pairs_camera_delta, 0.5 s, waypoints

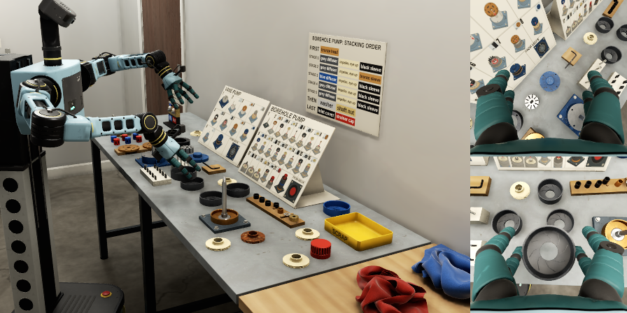R -165 35 1796, 56 64 53, 48 27 -84, 100, tips 19 -58 131, 19 58 131, -19 49 133, -19 -49 133. L -207 -235 2251, 59 81 -1, -40 27 -88, 112, tips 19 66 131, 19 -66 131, -19 -66 131, -19 66 131. Base. Camera 708, 0 -95 -30

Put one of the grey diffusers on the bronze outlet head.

R: position x=+84 y=-32 z=-110 rotation rx=-0.4 ry=+14.8 rz=+4.4 grip=-1 index index_x=+0 index_y=+0 index_z=+0 middle middle_x=+0 middle_y=-17 middle_z=+1 ring ring_x=+0 ring_y=+17 ring_z=+1 | L: position x=+0 y=+0 z=+0 rotation rx=+0.1 ry=+0.0 rz=-0.1 | base forward=+0 left=+0 turn_left=+0.0
